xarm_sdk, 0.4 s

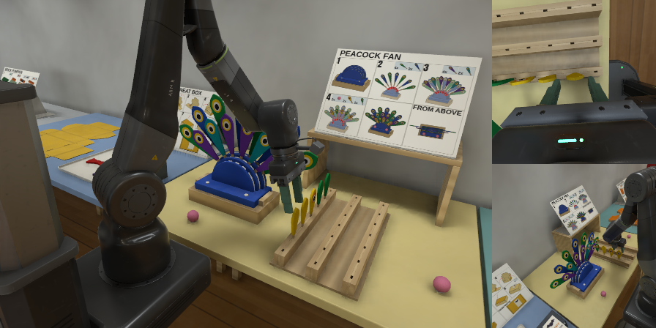R 361 -240 142, -1 -26 -97, -100 0 1, 54. Base. Camera -319 -504 557, 79 47 -40, 53 -85 3
arm.set_servo_cartesian([360.6, -239.5, 142.5, 179.6, -15.0, -89.8])
arm.set_gripper_position(414)
base.move(0.0, 0.0, 0.0)

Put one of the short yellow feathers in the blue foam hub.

arm.set_servo_cartesian([359.3, -244.5, 110.4, 180.0, -16.1, -89.9])
base.move(0.0, 0.1, 0.0)
